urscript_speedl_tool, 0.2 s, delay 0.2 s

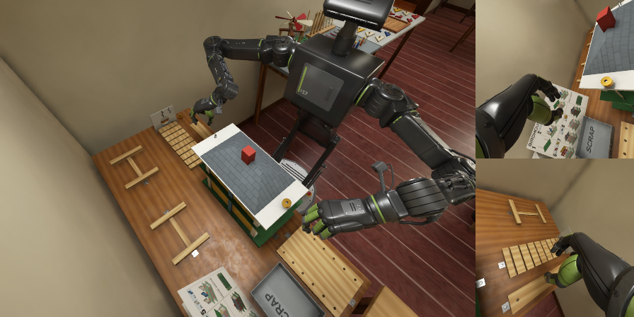R -137 719 705, -7 100 1, -99 -7 15, 46, tips 15 17 124, 23 77 125, 6 77 125, -10 40 66, -22 38 59. L 214 529 163, -25 95 -18, 97 23 -12, 21, tips 15 -29 124, 24 -64 126, 7 -65 125, -10 -41 66, -22 -39 60. Base. Camera 939, 3 82 57, 100 -4 0

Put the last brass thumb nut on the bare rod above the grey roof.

speedl(in_tool([-0.151, 0.125, 0.180, 0.09, -0.09, 0.91]), a=5) # right
rq_move(134) # right
set_thumb([0.000, 0.000, 0.000]) # right
set_index([0.000, 0.000, 0.000]) # right
set_middle([0.000, 0.000, 0.000]) # right
set_ring([0.000, 0.000, 0.000]) # right
set_little([0.000, 0.000, 0.000]) # right
speedl(in_tool([0.000, 0.000, 0.000, 0.00, 0.00, 0.00]), a=5) # left
rq_move(200) # left
set_thumb([0.000, 0.000, 0.000]) # left
set_index([0.000, 0.000, 0.000]) # left
set_middle([0.000, 0.000, 0.000]) # left
set_ring([0.000, 0.000, 0.000]) # left
set_little([0.000, 0.000, 0.000]) # left
set_base([0.000, 0.000, 0.00])
